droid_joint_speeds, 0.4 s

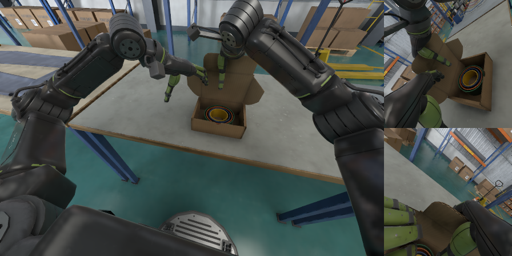R joints 93 8 -64 83 44 -98 61, 574 24 187, 17 0 -98, 98 2 17, 96, tips 15 -12 123, 21 101 126, 4 106 125, -13 107 122, -28 103 103. L joints 84 50 -55 115 81 -76 14, 471 132 163, 21 -4 -98, -65 74 -17, 96, tips 14 28 114, 21 -122 114, 4 -122 115, -12 -122 112, -29 -119 91. Torso joints 226. Base. Head 14 48. Camera 96 20 413, 65 16 -74, 24 -97 0

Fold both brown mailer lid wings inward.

[-0.09, 0.15, -0.19, 0.48, -0.44, 0.10, 0.31, 0.00, 0.000, 0.000, 0.000, 0.000, 0.000, 0.000, 0.000, 0.000, 0.000, 0.000, 0.000, 0.000, 0.000, 0.000, 0.000, -0.36, 0.54, 0.27, 0.05, 0.19, 0.51, 0.13, 0.00, 0.000, 0.000, 0.000, 0.000, 0.000, 0.000, 0.000, 0.000, 0.000, 0.000, 0.000, 0.000, 0.000, 0.000, 0.000, 0.002, 0.000, 0.000, 0.000, 0.00, 0.00]
